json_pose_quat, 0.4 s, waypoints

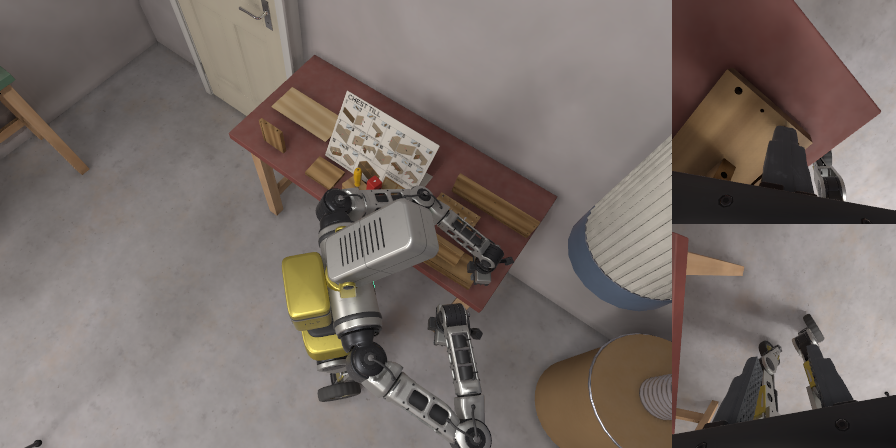R 299 -148 211, 0 0 -100, -33 -94 0, 45. L 522 47 48, 0 0 -100, -27 -96 0, 0. Base. Camera -37 -377 1580, 6 43 -90, 98 -18 -2
{"right": {"position": [0.299, -0.148, 0.211], "rotation": [0.001, 0.985, -0.170, 0.000], "gripper": 0.045}, "left": {"position": [0.522, 0.047, 0.048], "rotation": [0.001, -0.990, 0.139, -0.001], "gripper": 0.000}, "base": [0.000, 0.000, 0.000]}

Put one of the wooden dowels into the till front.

{"right": {"position": [0.300, -0.148, 0.211]}, "left": {"position": [0.523, 0.069, 0.072], "rotation": [0.001, -0.992, 0.130, 0.001]}}
